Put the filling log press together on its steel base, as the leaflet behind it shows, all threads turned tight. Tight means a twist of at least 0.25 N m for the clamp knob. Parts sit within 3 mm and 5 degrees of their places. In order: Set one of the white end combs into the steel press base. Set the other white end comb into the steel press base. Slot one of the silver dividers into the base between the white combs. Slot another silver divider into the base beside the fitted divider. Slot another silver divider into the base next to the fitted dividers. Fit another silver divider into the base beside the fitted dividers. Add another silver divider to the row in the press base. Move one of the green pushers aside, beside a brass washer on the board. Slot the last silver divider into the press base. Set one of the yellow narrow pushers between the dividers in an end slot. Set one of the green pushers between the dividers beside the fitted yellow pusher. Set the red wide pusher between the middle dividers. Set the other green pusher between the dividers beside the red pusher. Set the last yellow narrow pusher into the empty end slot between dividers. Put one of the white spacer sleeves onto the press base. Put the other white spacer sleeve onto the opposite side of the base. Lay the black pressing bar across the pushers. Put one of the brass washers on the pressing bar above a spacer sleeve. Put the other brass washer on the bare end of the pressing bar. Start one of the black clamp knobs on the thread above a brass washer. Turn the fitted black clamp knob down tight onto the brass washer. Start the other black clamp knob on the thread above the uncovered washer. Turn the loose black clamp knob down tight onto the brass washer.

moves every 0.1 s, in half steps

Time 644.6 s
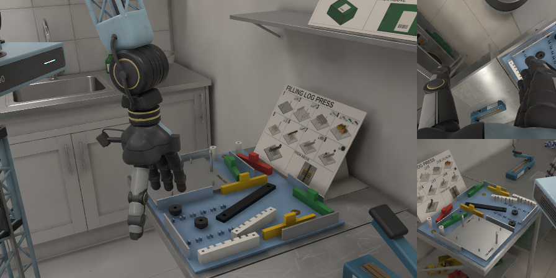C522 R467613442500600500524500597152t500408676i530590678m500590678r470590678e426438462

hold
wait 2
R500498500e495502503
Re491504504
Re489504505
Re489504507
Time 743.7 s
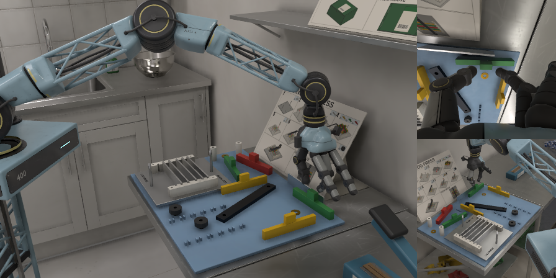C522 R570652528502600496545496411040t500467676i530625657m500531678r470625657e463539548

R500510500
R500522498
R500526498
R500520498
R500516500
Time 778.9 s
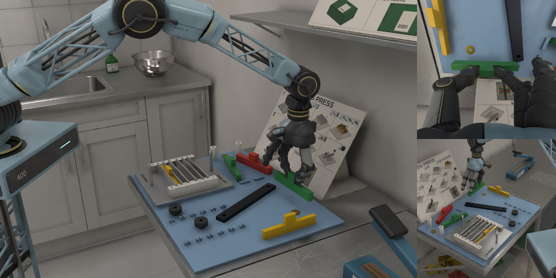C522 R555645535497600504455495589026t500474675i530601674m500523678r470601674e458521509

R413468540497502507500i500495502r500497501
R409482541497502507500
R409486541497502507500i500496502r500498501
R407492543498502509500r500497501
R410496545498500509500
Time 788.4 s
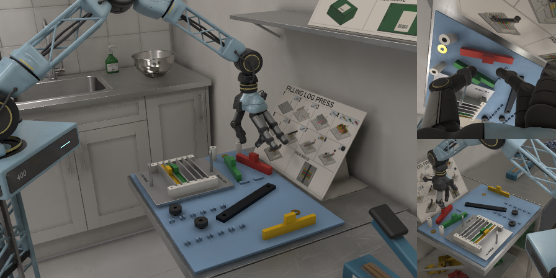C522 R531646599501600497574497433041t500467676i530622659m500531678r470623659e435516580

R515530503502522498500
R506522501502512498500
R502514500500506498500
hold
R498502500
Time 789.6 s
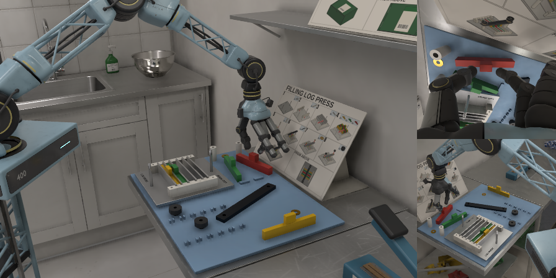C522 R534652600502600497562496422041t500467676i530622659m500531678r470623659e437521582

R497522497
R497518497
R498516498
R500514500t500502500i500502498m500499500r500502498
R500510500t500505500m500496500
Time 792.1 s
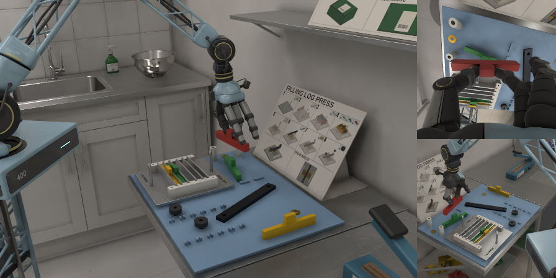C522 R511632591509600501553496416026t500475675i530595676m500524677r470606672e416495574

R395480462503510495500e421434477
R395488462503510495500
R395496460503512495500
R395504462501512496500
R396518466501510496500
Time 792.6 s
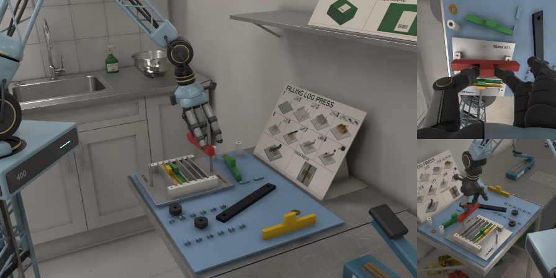C522 R483631581515599503545496411026t500475675i530594676m500524677r470606672e396479566

R404530466501508496500
R428542473502506498500
R453550484500504500500
R478546493
R493536497500502500500
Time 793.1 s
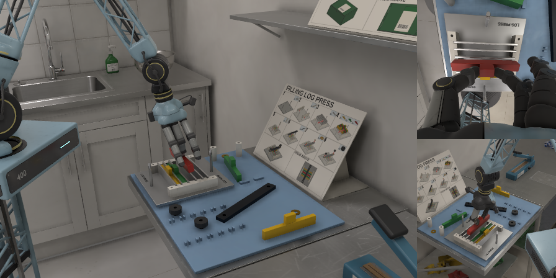C522 R469642577517599503541496409026t500475675i530594676m500524677r470606672e394477564

R498522498
R500514500
hold
hold
hold
hold
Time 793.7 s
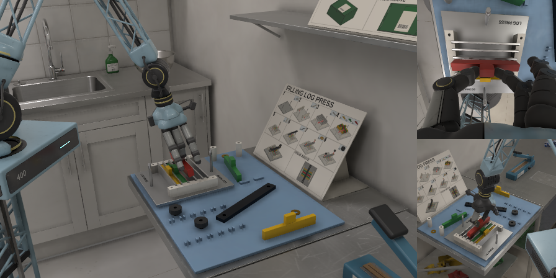C522 R469645577517599503540496408026t500475675i530594676m500524677r470606672e397478564

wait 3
R498502500
R498506500500500498500
R498508498
R498508498498500498500
R498506498
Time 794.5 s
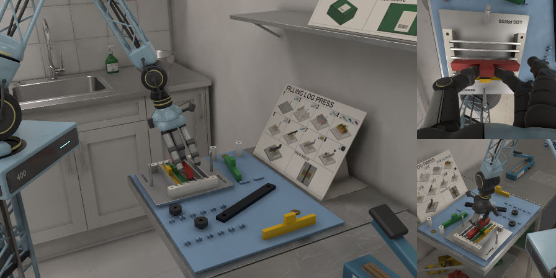C522 R468647576518598502540495409026t500475675i530594676m500524677r470606672e397479566

R496504501
R500502498498500502500
R504502501498500509500
R507504505495500513500
R509506504493500516500
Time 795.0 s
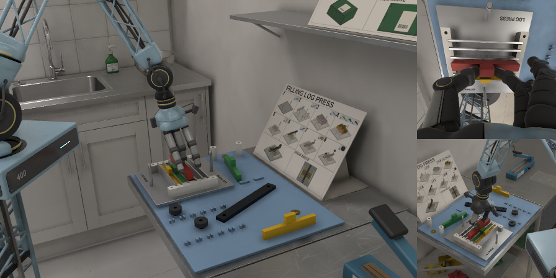C522 R469648577511599499540495409026t500475675i530594676m500524677r470606672e399481569

R507506505493500514500
R509506502494500512500
R507508503496500509500
R504510501497500507500
R500510500
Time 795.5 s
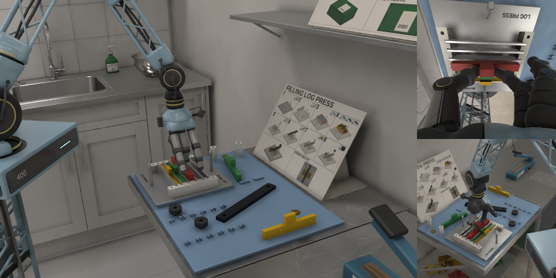C522 R470650577502600495541495409026t500475675i530594676m500524677r470606672e402486574

R498510498
R500508498
R500508500
R500508500
R500510500
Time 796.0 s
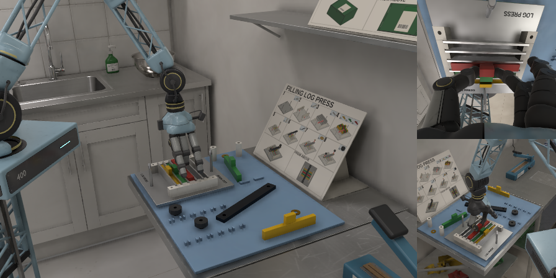C522 R470653577502600495541495409026t500475675i530594676m500524677r470606672e404487575

R500510498
R500508500
R500506500
hold
hold
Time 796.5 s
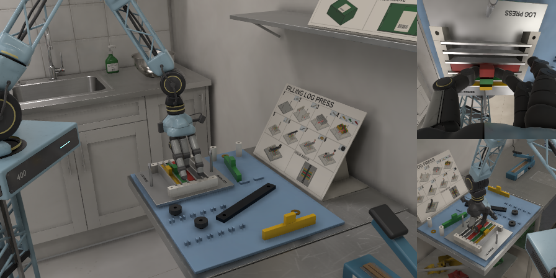C522 R470655577502600495541495409026t500475675i530594676m500524677r470606672e406489576

hold
R500500498t500513496m500480493r500502499
R500502498t500505499m500492498r500501500
Rt500499500m500500501
Rm500501500r500499501
hold
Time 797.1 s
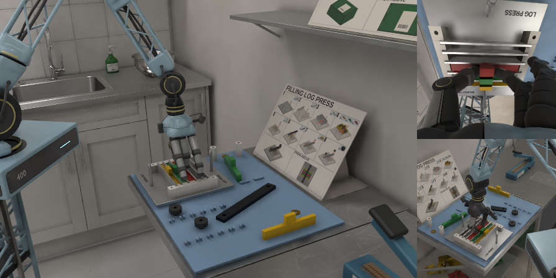C522 R470655577502600495541495409030t500473676i530594676m500526678r470606672e406489576

Rt500500499m500500499
Rt500497499i500504498m500502499r500503498
Rt500496500m500503500
Rm500503500
Ri500511494m500501500r500507495
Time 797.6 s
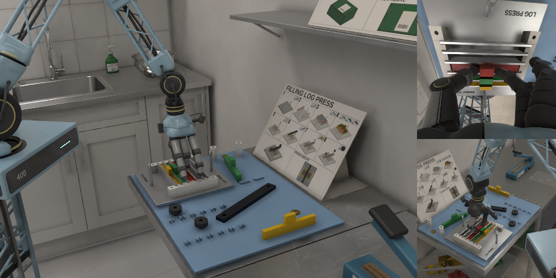C522 R470655577502600495541495409035t500470675i530597674m500529678r470608670e406489576

R500498500i500514492m500501500r500510493
R500488500t500498500i500519489r500509493
R502476502i500513492m500502500r500507494
R507462503t500498500i500510493r500508493
R522456507500504500500i500508494r500509492
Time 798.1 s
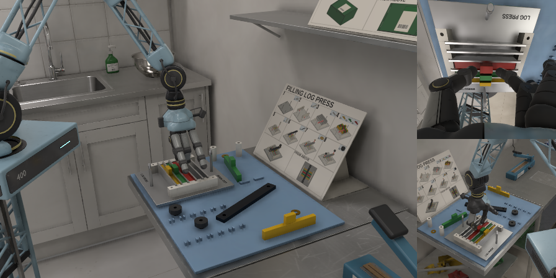C522 R471649578502600495541495409040t500468675i530620661m500531678r470618663e403486574

R547456516500506500500r500509492
R571462523500508500500r500505496
R584476528500510502500i500501499r500505496
R589488529500510502500r500503497
R589498529502510500500r500501499e541544528
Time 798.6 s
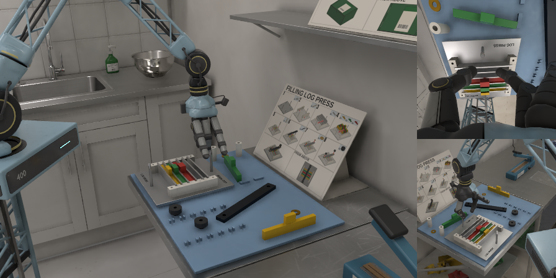C522 R491642585501600495533495406040t500467675i530624657m500531678r470623658e407491578

R587504530502510500500r500502498
R587510530502510500500
R582520527502510500500
R562528521
R542532515502504498500
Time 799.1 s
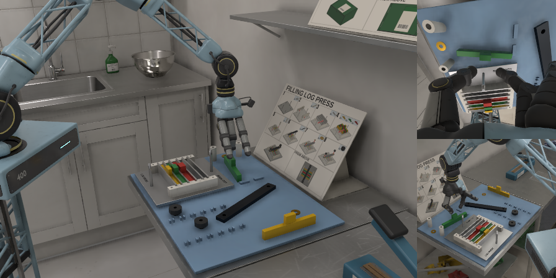C522 R511647591500600496525496403040t500467675i530625657m500531678r470623659e420505584

R525530509
R513524503500502498500
R504516499
R500508500
hold
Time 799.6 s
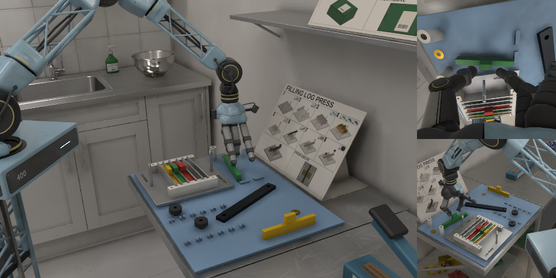C522 R514652592500600496524496403040t500467675i530625657m500531678r470623659e424510586

hold
R500500500
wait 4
R500510500
R498520500500502500500
R498524500
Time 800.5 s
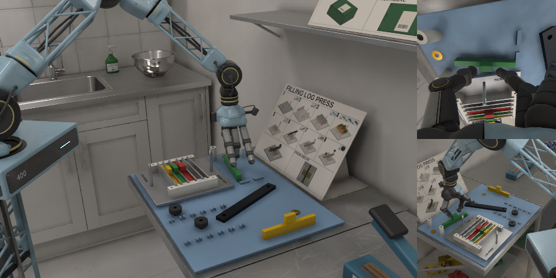C522 R514654592501600496523496403040t500467675i530625657m500531678r470623659e425511586

R498520500
R500516500
R500512500t500501500m500499500r500502498
R500510500t500504500m500496500
R500506498
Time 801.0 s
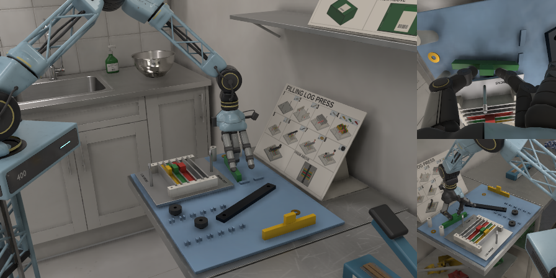C522 R514659592500600496523496403036t500469675i530625657m500529678r470622659e426513587

R500504498t500504500m500496500
R500502500t500504500m500496500
R500502500t500504500m500496500
Rt500504500m500496500
Rt500502500i500499501m500496499r500502498
Rt500508497i500495504m500486495r500499501
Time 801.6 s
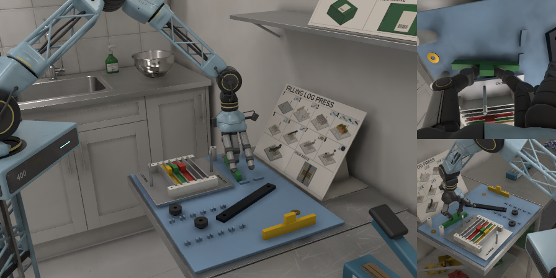C522 R514659592501600496523496403028t500473676i530624657m500525678r470622660e427514587

Rt500514495i500493506m500477491r500495504
Rt500516494i500492506m500475490r500492506
R500498500t500516494i500492506r500491507
R500490500i500492506r500492506
R498476500i500492505r500492505
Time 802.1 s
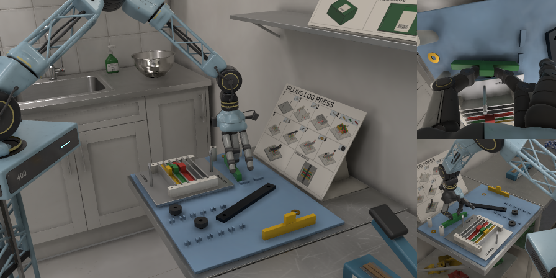C522 R514659592501600496523496403026t500474675i530613666m500523677r470612667e426513587

R498460498i500492505r500496503
R493444497502498498500i500492505r500496502
R485426495503494495500i500492505r500496502
R471416490503492493500i500492505r500498501
R455418483502492491500i500494503r500496502
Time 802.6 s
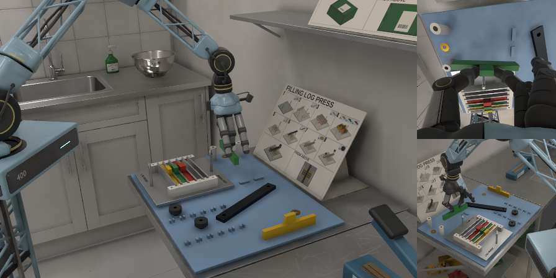C522 R509640591505600498527496404026t500474675i530600674m500523677r470605672e418501582

R440430479502492489500
R424448474502490489500
R415466470502490491500i500498501r500496502
R411482469502490491500e432442460
R409496469502490491500e438450461
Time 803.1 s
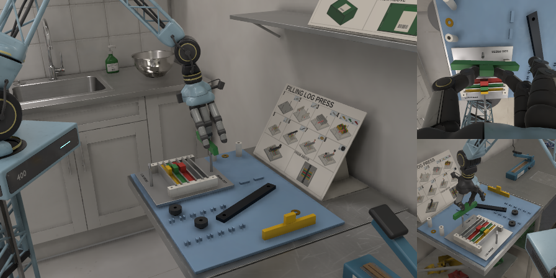C522 R489630584515599501535496407026t500474675i530596676m500523677r470599675e398482571

R411516471502492491500i500498500r500497501e455464463
R424536472503494493500e477478470
R448548479501494496500
R471552490502496498500r500498501
R488546494
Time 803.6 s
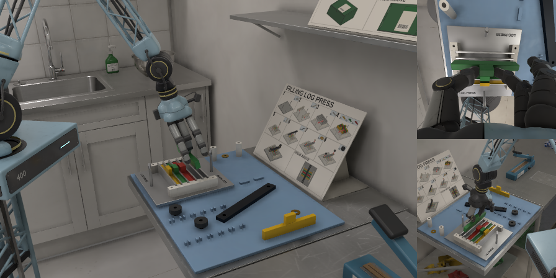C522 R474641579521598504540496408026t500474675i530594676m500523677r470595676e394477564

R497532497500498500500
R498518500
R498510500500500500500
R500506500
hold
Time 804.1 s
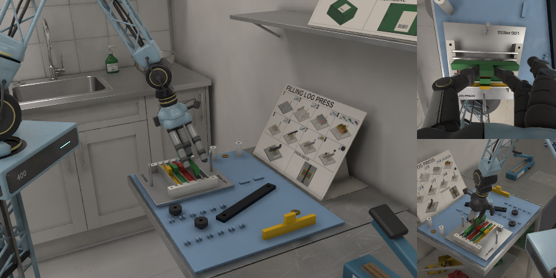C522 R474645579521598504541496409026t500474675i530594676m500523677r470595677e399479565

hold
hold
R500498500
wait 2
R500500500
R498504500500500498500
R498508500
R498508500500500498500
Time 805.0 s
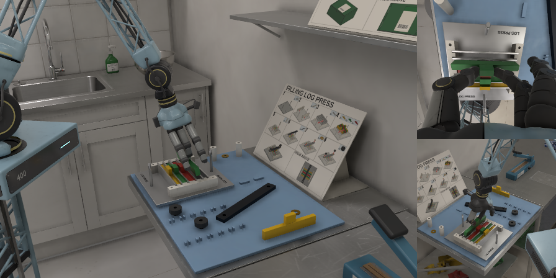C522 R473646579521598504540495409026t500474675i530594676m500523677r470595677e399480566

R500506498
R498502498
R500502500499500504500
R505502503496500511500
R509504504493500516500
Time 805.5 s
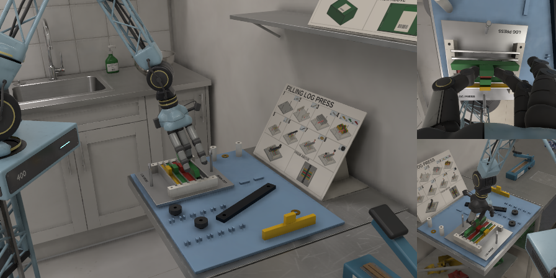C522 R474647579518598503540495409026t500474675i530594676m500523677r470595677e400481567

R509506504492500518500
R509506504492500518500
R509508504493500516500
R507508505494500512500
R504508501
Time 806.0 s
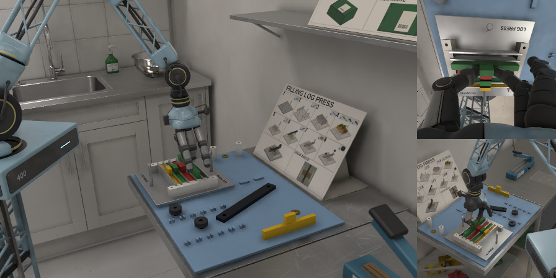C522 R476649580504600496541495409026t500474675i530594676m500523677r470595677e404487575

R502508500498500502500
R500510498
R500510500
R500508500
R500508500
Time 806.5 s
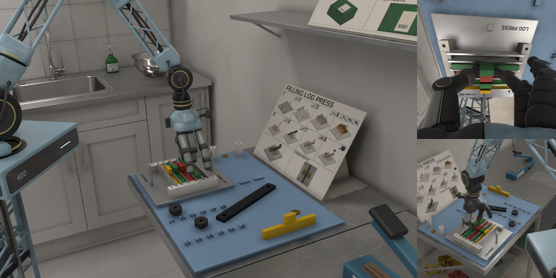C522 R476652580503600496541495409026t500474675i530594676m500523677r470595677e406489577

R500510500
R500510500
R500508498
R500508498
hold
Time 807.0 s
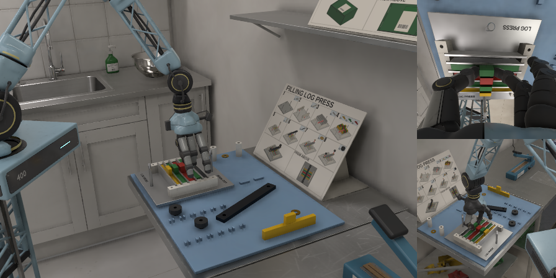C522 R476655580503600496541495409026t500474675i530594676m500523677r470595677e408491577

hold
hold
R500500500t500510497m500484495
R500502500t500502499m500496499
Rt500499500m500501500
hold
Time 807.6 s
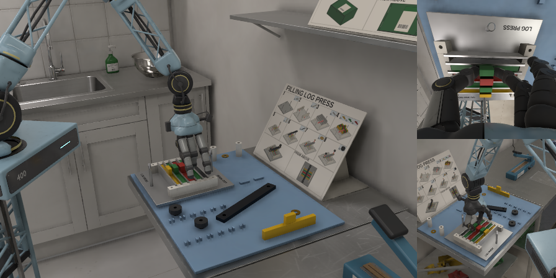C522 R476655580503600496541495409029t500473675i530594676m500525678r470595677e408491577

Rt500499500
Rt500499500m500500499
Rt500497500i500502499m500503500r500502499
Rt500497500m500503500
Ri500504499r500504498
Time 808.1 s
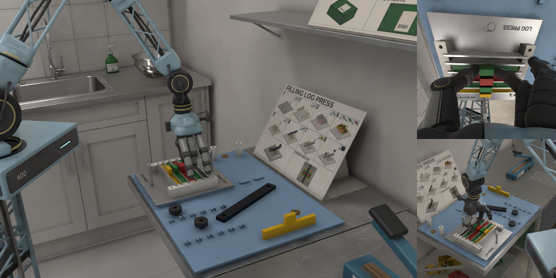C522 R476655580503600496541495409033t500471675i530595676m500527677r470595676e408491577

Ri500516492r500515491
R500496500t500499500i500520488m500501500r500517490
R500486500i500518489r500516490
R502474498t500498501i500514490m500502501r500513491
R510462488500506500500i500509493r500511492
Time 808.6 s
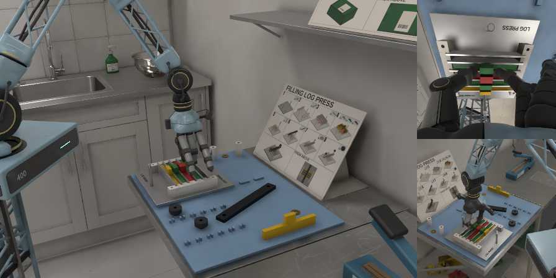C522 R476652580503600496541495409037t500469675i530619662m500529678r470616664e406490577

R521454473500514500500i500505496r500508493
R542456450500524500500t500499500i500502498m500501500
R560466431500530500500r500501499
R571480423500536502500
R567490424500538502500i500501499r500503497e543522492
